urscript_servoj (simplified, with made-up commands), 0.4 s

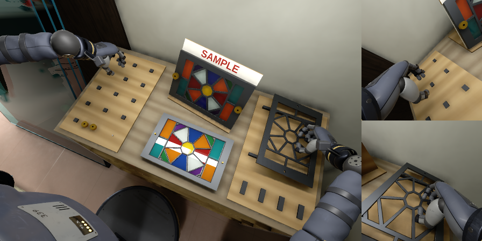R joints 53 43 -30 50 82 -65 -17, 676 -405 40, -3 39 -92, 99 15 3, 13, tips 17 27 107, 17 65 108, 7 44 67, -10 42 60, -22 41 54. L joints 92 68 -97 112 61 -60 52, 550 303 113, 0 0 -100, -100 3 0, 35, tips 15 -22 124, 23 -72 125, 6 -72 126, -10 -40 66, -21 -39 59. Torso joints 672. Base. Camera 270 -194 708, 34 25 -91, 54 -84 -3
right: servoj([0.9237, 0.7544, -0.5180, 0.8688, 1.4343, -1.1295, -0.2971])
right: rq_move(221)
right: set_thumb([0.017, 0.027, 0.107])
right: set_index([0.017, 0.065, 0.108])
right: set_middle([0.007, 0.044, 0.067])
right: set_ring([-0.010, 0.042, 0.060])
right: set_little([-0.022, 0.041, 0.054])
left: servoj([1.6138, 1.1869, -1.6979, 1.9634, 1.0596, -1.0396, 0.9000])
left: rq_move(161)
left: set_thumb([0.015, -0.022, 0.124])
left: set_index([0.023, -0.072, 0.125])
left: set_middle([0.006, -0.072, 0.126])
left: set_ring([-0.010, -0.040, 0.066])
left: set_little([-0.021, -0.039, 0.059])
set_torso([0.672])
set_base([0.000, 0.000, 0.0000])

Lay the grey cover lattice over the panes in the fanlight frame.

right: servoj([0.8351, 0.8496, -0.4752, 1.0627, 1.5045, -1.1996, -0.3453])
right: rq_move(255)
right: set_thumb([0.018, 0.032, 0.104])
right: set_index([0.019, 0.059, 0.105])
left: servoj([1.6139, 1.1889, -1.6978, 1.9658, 1.0587, -1.0394, 0.9007])
left: set_index([0.023, -0.073, 0.125])
left: set_middle([0.006, -0.072, 0.125])
left: set_little([-0.022, -0.039, 0.059])
set_base([0.000, 0.000, 0.0002])
